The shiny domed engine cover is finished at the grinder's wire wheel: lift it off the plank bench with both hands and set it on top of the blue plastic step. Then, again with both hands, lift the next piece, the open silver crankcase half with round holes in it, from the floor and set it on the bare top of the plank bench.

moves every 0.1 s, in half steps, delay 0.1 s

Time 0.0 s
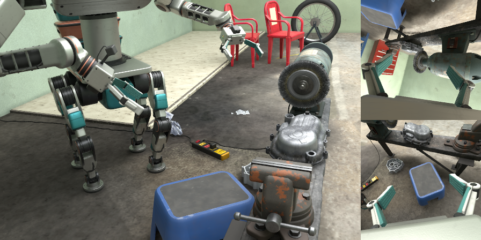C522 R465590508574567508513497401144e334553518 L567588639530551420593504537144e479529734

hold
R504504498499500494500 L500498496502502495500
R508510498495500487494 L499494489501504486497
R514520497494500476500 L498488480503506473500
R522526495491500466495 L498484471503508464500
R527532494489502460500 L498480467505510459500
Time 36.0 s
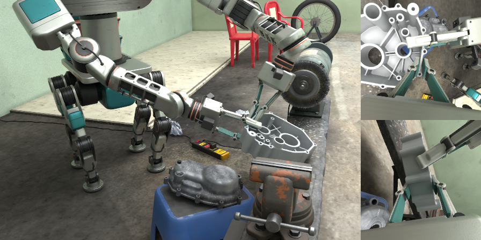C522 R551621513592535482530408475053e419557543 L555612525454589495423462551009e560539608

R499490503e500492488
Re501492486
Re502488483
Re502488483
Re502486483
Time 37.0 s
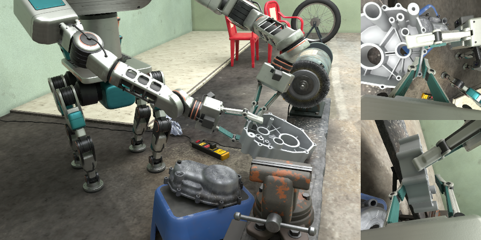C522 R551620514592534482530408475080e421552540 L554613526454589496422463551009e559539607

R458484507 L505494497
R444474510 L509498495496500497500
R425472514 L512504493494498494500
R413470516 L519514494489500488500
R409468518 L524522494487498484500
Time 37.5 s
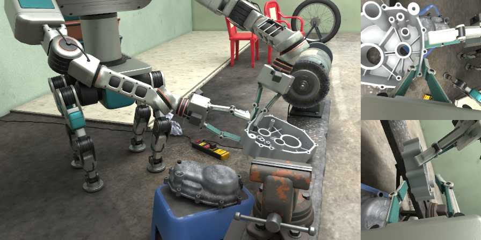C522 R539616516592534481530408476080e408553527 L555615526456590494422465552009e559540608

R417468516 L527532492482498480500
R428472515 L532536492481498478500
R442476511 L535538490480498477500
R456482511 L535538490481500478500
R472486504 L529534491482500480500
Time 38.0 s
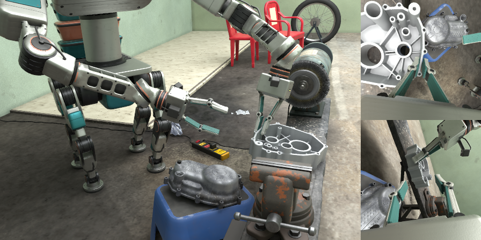C522 R523611519592535481530408476080e391549514 L561624524470594483418484555009e560544614

L529530491484498484500
R496496500 L521522493488498486500
L518514495490498490500
L511506496
hold
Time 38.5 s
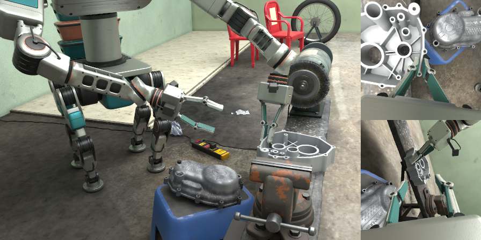C522 R521609519592534482530408476080e388548512 L565630522480595474417498556009e560547619

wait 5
R502498499
hold
R501498497
R501498497
hold
hold
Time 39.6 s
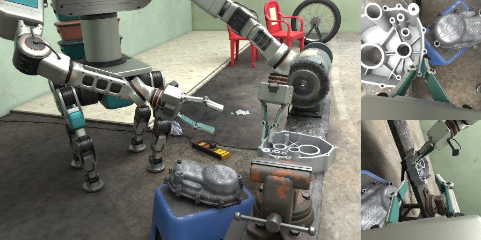C522 R521610519592534482530408475080e388548512 L566630522480594474417498556009e560548619

L500496500500500500500
hold
hold
hold
R500498500
L500494500
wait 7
L500500500500500500510
L500500500500500500509
hold
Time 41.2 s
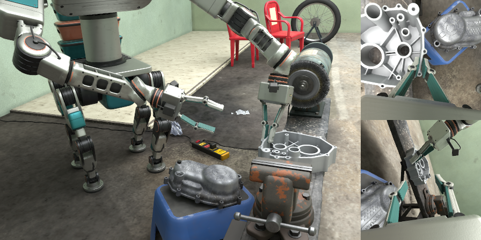C522 R521609519592534482529408475080e388548512 L566630522480594474417498556009e560548619

hold
L501500506500500500506
L506476511499498498500
L512450514499496498529
L509422509
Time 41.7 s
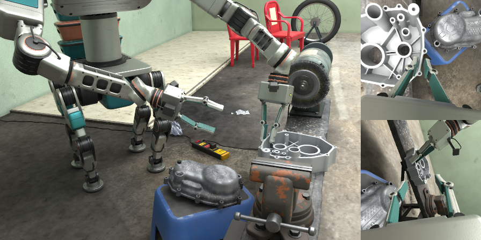C522 R521609519592534482530408475080e388548512 L566629522480594474417499556022e560547620

L504406498500500500530
L495408482
L488422475501500502526
L487442473
L489458476
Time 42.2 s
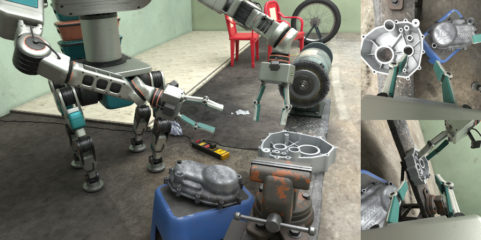C522 R521609519592534482529408475080e388548512 L566612521481594473417499555086e565541622

L494474485
hold
hold
hold
hold
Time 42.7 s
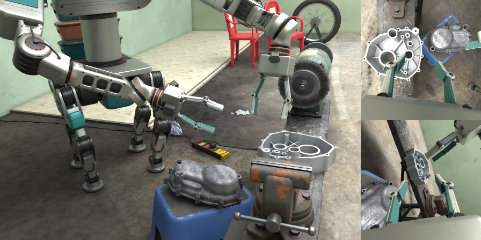C522 R521609519592534482529408475080e388548512 L565606518481594473416499555086e566539619

hold
hold
hold
hold
hold
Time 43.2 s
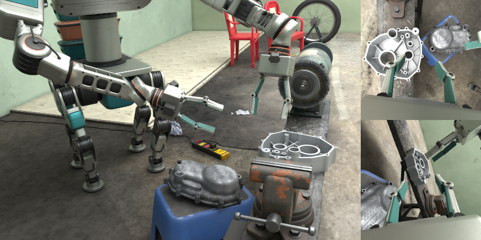C522 R521609519592534482529408475080e388548512 L565606518481594473416499555086e566539619

hold
hold
hold
hold
hold
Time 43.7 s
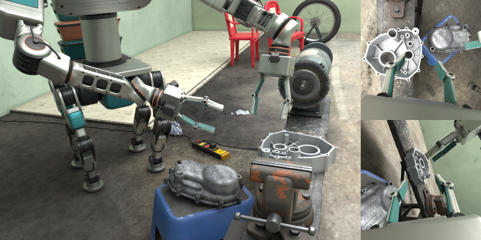C522 R521609519592534482529408475080e388548512 L565606518481594473416499555086e566539619

done
